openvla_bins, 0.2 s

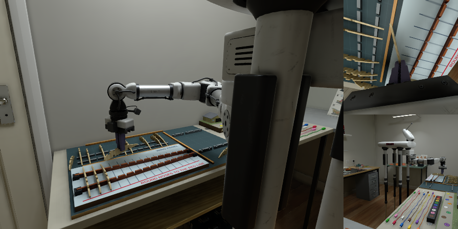R -201 130 732, 0 97 25, 85 13 -51, 3. Base. Camera 388, 0 -97 -24

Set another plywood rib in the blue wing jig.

129 134 102 128 60 111 0 128 128 128
